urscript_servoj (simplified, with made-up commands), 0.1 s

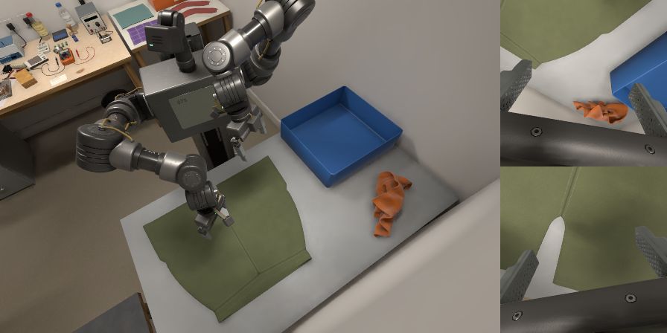R joints 122 7 -123 92 -60 31 -52, 547 -91 166, 0 0 -100, 72 -69 0, 110. L joints 150 10 -110 113 -72 42 -134, 424 112 353, 19 16 -97, -64 77 0, 110. Torso joints 635. Camera 897 -14 996, -52 11 -85, 35 93 -9
right: servoj([2.1222, 0.1171, -2.1429, 1.5987, -1.0554, 0.5376, -0.9122])
right: rq_move(0)
left: servoj([2.6171, 0.1715, -1.9186, 1.9681, -1.2557, 0.7327, -2.3353])
left: rq_move(0)
set_torso([0.635])

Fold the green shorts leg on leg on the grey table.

right: servoj([2.1226, 0.1189, -2.1424, 1.6021, -1.0552, 0.5357, -0.9112])
left: servoj([2.6178, 0.1720, -1.9156, 1.9726, -1.2551, 0.7322, -2.3300])
